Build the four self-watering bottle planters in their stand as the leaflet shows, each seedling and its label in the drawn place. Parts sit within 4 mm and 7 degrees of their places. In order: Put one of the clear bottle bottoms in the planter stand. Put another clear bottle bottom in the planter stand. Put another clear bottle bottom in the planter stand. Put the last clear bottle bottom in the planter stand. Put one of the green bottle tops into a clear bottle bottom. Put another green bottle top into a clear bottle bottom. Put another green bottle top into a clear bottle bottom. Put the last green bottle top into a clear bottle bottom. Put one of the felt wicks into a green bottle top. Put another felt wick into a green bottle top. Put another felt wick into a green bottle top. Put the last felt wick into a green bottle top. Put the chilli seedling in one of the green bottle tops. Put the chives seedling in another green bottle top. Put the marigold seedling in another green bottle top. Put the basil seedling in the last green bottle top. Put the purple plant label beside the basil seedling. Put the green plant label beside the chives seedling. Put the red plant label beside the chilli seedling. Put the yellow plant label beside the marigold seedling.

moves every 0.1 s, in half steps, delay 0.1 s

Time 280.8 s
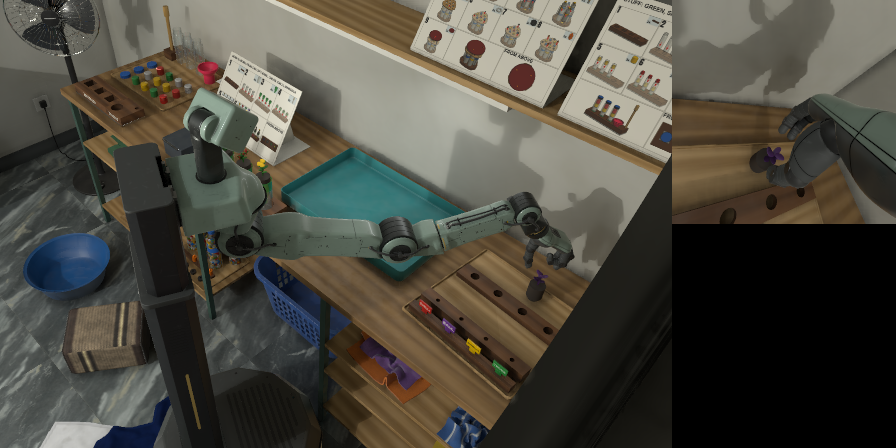C543 R667814549498600500600502509061t520516649i531596650m508596649r487548579e554774531

R504500499
hold
hold
hold
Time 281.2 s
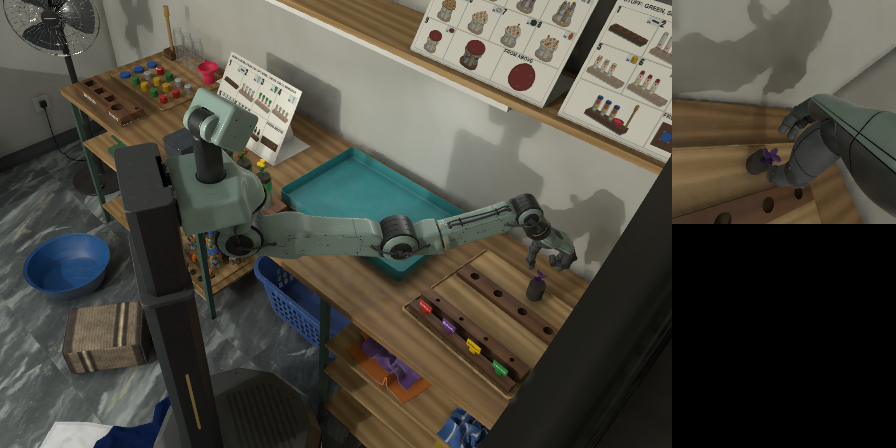C543 R667814549500600500600500509061t520516649i531596650m508596649r487548579e554774531

hold
hold
R500528500
R500556500
R500572500
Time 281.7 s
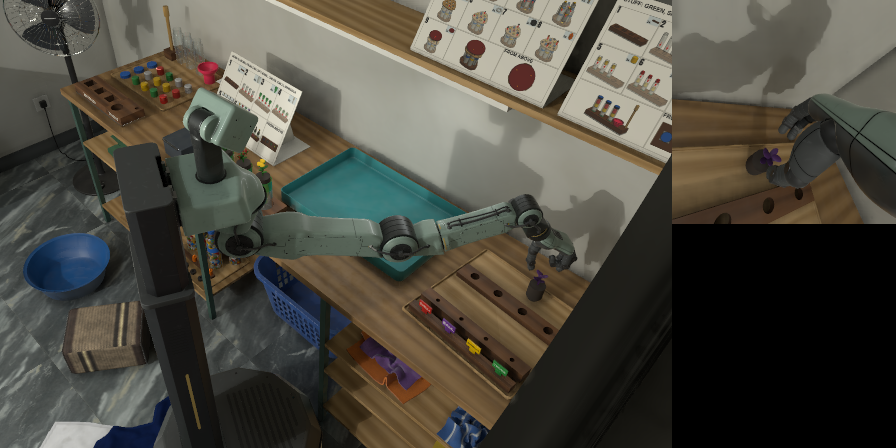C543 R667818549500600500600500509061t520516649i531596650m508596649r487548579e554777531

R500572500t500502500i500498500m500499500
R499564499t500506500i500495500m500495500
R499552499t500509500i500492500m500492500
R501530499500502497500t500511500i500490500m500490500
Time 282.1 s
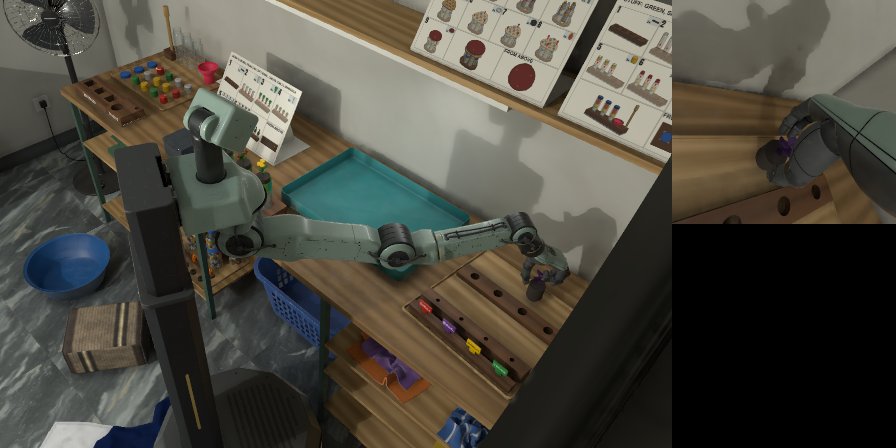C543 R667833549499600500600501509054t520520649i531593650m508593649r487548579e553782531

R500510500t500501500i500499500m500500501
R499500501500500500500t500503500i500499500m500499500r500500499
Rt500507498i499498499m500498499r500500496
Rt500510498i499494499m500495498
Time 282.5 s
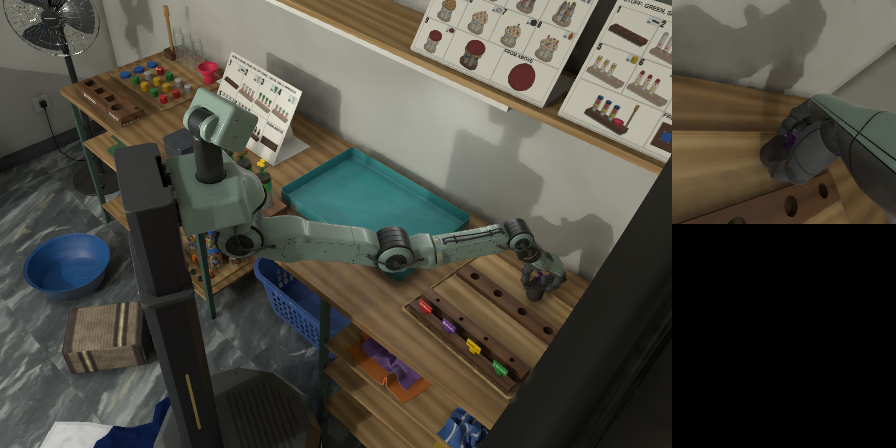C543 R667835549500600500600500509045t520525649i531588650m508589650r487548579e552783531

Rm500495499r500500496
Rr500500497
Rt501508499r500500497
Rr500501497
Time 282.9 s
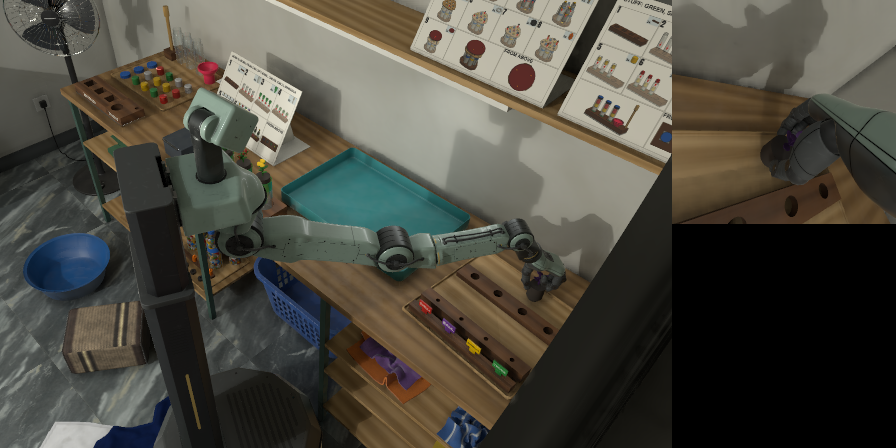C543 R667835549500600500600500509042t519526648i530587650m508588650r487548574e552783531

Rr500501497
hold
Rr500501497
R500496500
